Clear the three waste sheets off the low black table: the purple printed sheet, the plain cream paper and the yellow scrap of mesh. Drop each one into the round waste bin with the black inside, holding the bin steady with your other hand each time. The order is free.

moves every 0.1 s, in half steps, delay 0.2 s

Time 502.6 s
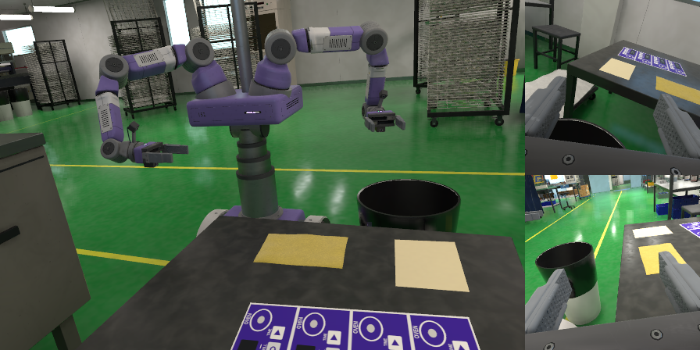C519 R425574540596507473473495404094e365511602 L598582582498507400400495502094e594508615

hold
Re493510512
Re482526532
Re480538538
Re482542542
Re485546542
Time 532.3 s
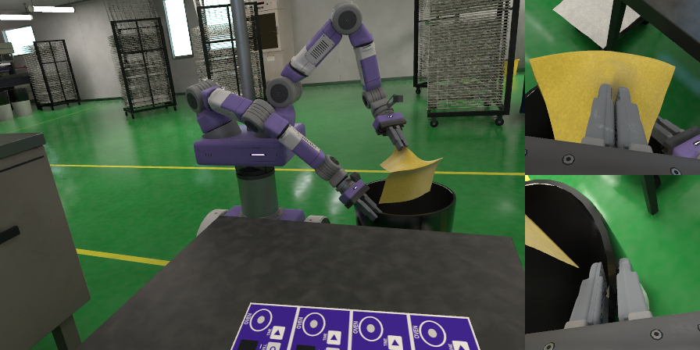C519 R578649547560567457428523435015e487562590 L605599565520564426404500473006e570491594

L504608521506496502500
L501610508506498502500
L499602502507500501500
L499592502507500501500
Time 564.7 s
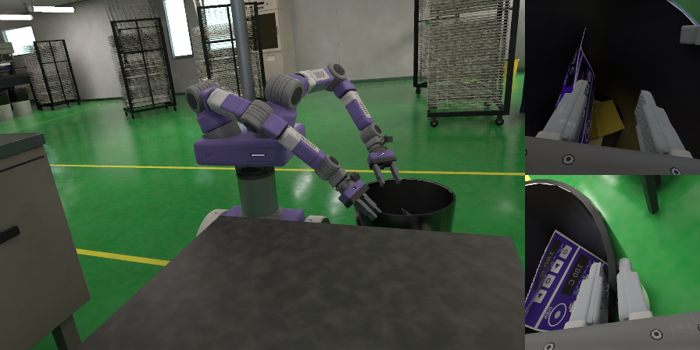C519 R577649548561567457428524435016e486562589 L603639591510564424401500487059e567544674

hold
hold
hold
hold
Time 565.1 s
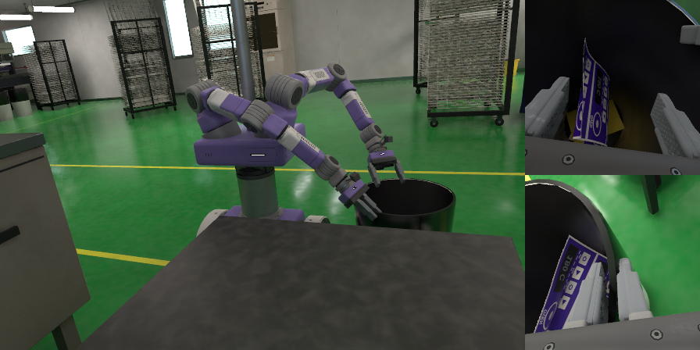C519 R577649548561567457428524435016e486562589 L603639591510564424401500487088e567544674

hold
hold
hold
hold
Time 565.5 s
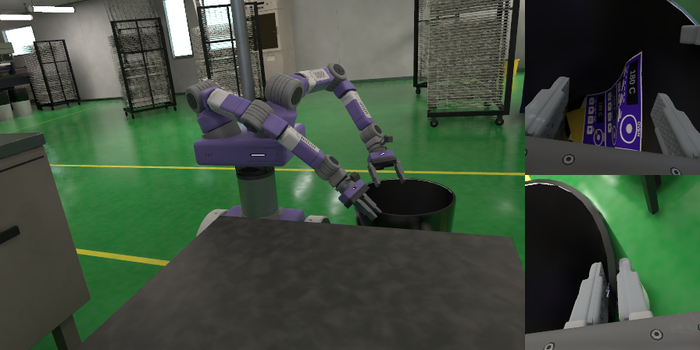C519 R577649548561567457428524435016e486562589 L603639591510564424401500487088e567544674

hold
hold
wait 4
R498502499500500500540 L499488504500500500506
R498502499500500500540 L498476509
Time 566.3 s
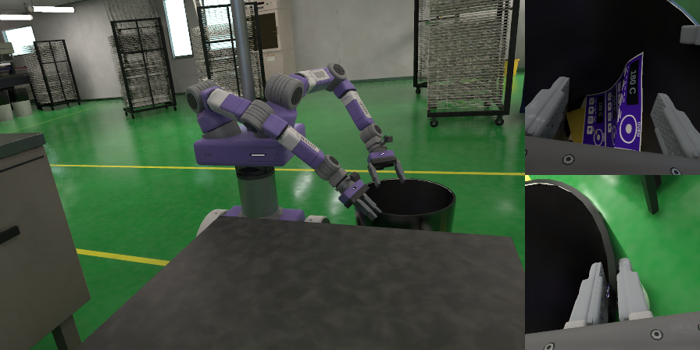C519 R577649548561567457428524435016e486562589 L603639591510564424401500487088e567544674

R497502498500500500540 L498466512
R496500499500498500540 L497458513
R495486503501498498540 L496446518
R492470507501500498540 L497438520
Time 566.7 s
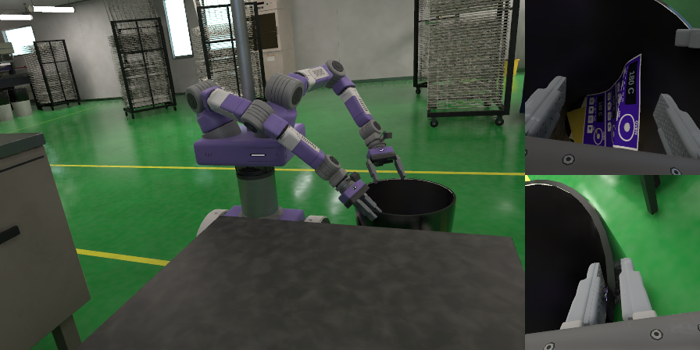C519 R577649548560567457427523435027e486562589 L602634593510564424401500487094e566540675

R488454508500500500539 L498434522
R481442508 L497436520
R470432499496498502500 L496442518
R460432489492498501500 L499452514
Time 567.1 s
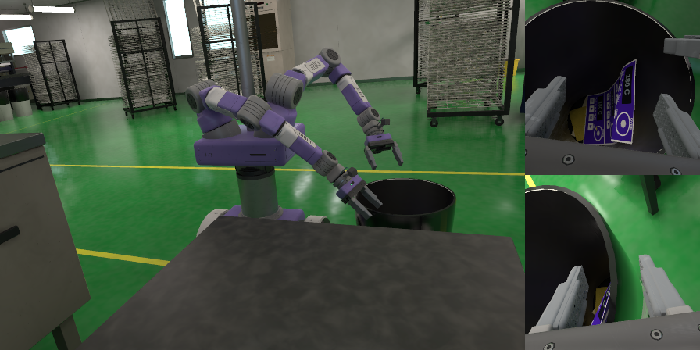C519 R575644549561567457428524435058e483556585 L602621597510564424401500487094e561527676

R451438479489498501500 L498464512
R447446471488498503500e457444476 L500474510
R449452467488498503500 L499486504
R454456471488498503500
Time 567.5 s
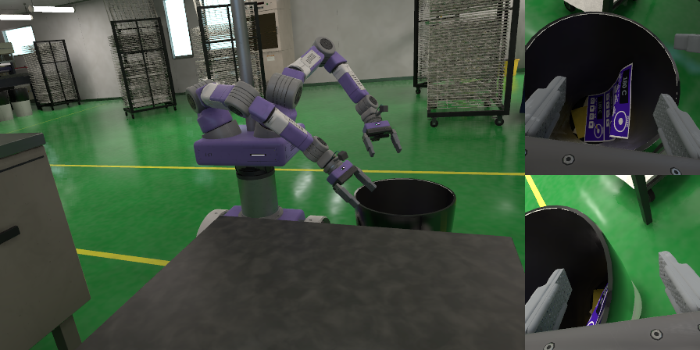C519 R567629547561565454429520433094e474543578 L601611600510564424401500487094e557517676

R462466477490498503500
R474476484493498502500 L500500500
R486488492
hold
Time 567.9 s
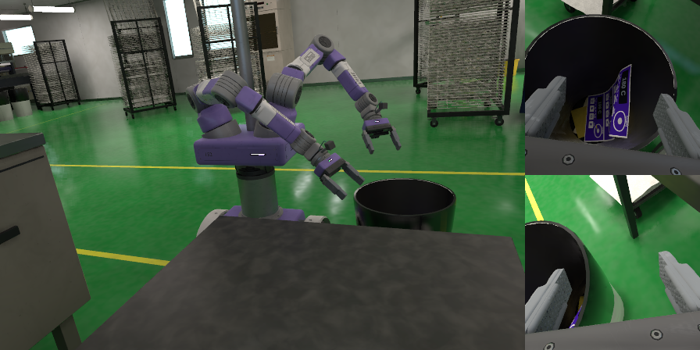C519 R557620541560562450429512430094e466533574 L601609601510564424401500487094e556515676

hold
hold
hold
hold
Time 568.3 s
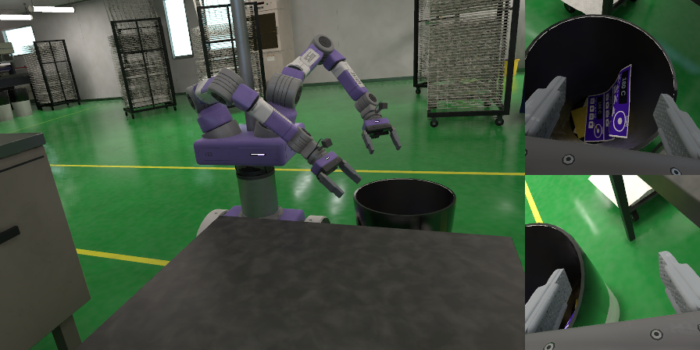C519 R555618540560562449430511430094e464532574 L601609601510564424401500487094e556515676

hold
hold
hold
hold
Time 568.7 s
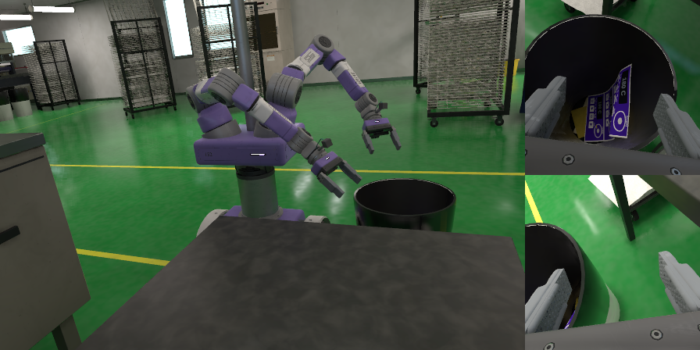C519 R555618540560562449430511430094e464532574 L601609601510564424401500487094e556515676

hold
hold
hold
hold
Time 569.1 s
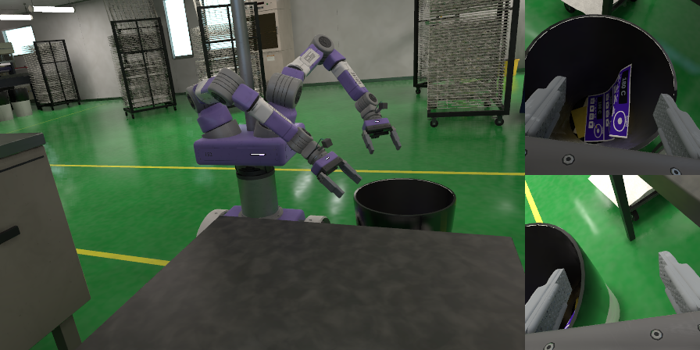C519 R555618540560562449430511430094e464532574 L601609601510564424401500487094e556515676

done
